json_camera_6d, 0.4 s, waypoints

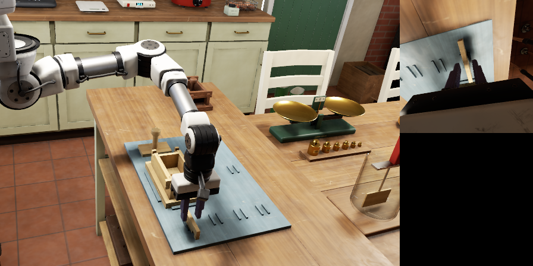R -22 207 1034, -12 86 50, -92 9 -39, 28. Base. Camera 748, 12 -86 -50
{"arm": {"position": [-0.022, 0.207, 1.034], "rotation": [0.381, 0.506, -0.774, -0.916, 0.095, -0.389], "gripper": 0.028}, "base": [0.000, 0.000, 0.000]}

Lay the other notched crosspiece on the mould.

{"arm": {"position": [-0.023, 0.210, 1.035], "rotation": [0.380, 0.506, -0.774, -0.917, 0.095, -0.388], "gripper": 0.001}, "base": [0.000, 0.000, 0.000]}
